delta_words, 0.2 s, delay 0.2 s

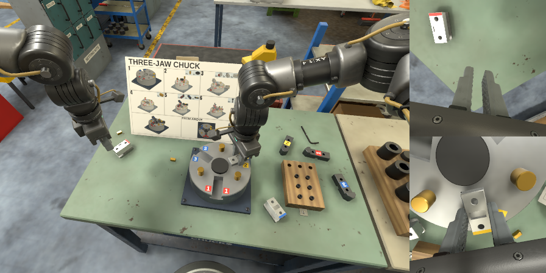R 110 554 351, 0 100 0, -37 0 93, 28. L -288 482 352, 0 100 0, 53 0 -85, 14. Base. Camera 653, 0 78 62, 100 0 0

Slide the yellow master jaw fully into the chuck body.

R left 1 up 1 near 1 tipaway 0 open 15 L near 1 B500500500
